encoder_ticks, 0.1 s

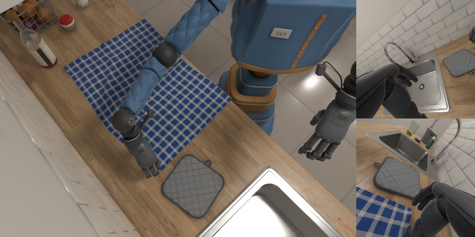R joints 43 42 -6 58 65 -78 -52, 576 -491 58, 1 1 -100, 82 58 1, 47, tips 17 14 124, 26 78 125, 6 78 125, -15 79 121. L joints 88 11 -63 92 54 -94 50, 535 -27 305, 1 -1 -100, -94 35 -1, 80, tips 16 2 123, 28 -95 125, 6 -95 124, -17 -95 121. Torso joints 447. Camera 784 -379 990, -38 -2 -92, -6 100 0
2536,2521,1984,2711,2788,1158,1455,47,17,14,124,26,78,125,6,78,125,-15,79,121,3045,2172,1336,3100,2662,979,2622,80,16,2,123,28,-95,125,6,-95,124,-17,-95,121,447

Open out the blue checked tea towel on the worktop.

2537,2520,1985,2710,2788,1160,1454,43,17,15,124,26,77,125,6,76,125,-16,77,121,3045,2172,1336,3100,2663,980,2622,80,17,2,123,28,-95,125,6,-95,124,-16,-94,121,447
